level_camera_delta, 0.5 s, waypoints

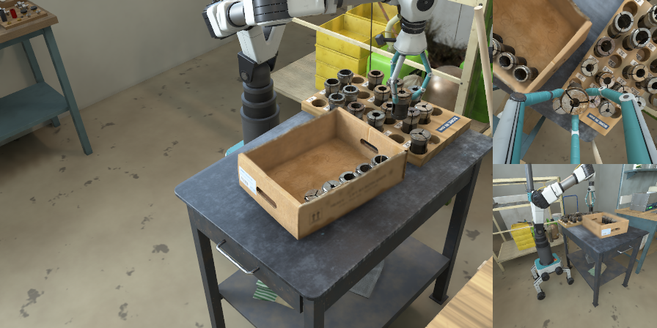R 387 803 1281, -3 100 1, 68 2 74, 49, tips 0 -31 198, 27 15 199, -26 16 199. Base. Camera 1771, -5 62 78, 100 8 0

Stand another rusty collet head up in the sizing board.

R499573501500500500486t500519495i475484492m524485492 B500500500
